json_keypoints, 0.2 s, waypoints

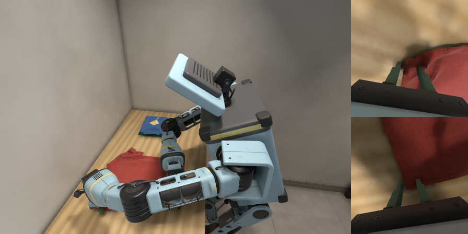R 271 167 804, 0 -5 -100, -1 -100 5, 33. L 618 227 799, 0 -4 -100, 9 -100 4, 42. Base. Camera 205 697 1650, 11 -84 -54, -99 -14 1
{"right": {"points": [270.8, 174.0, 924.1, 270.9, 194.0, 802.8, 270.5, 140.9, 805.7]}, "left": {"points": [617.6, 232.8, 918.4, 620.9, 196.8, 799.9, 615.4, 258.1, 797.2]}, "base": [0.0, 0.0, 0.000]}

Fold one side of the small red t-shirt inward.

{"right": {"points": [270.8, 174.0, 922.6, 270.9, 194.0, 801.3, 270.5, 140.9, 804.2]}, "left": {"points": [617.6, 232.8, 916.9, 620.9, 196.8, 798.4, 615.4, 258.1, 795.7]}, "base": [-0.2, 0.0, 0.000]}
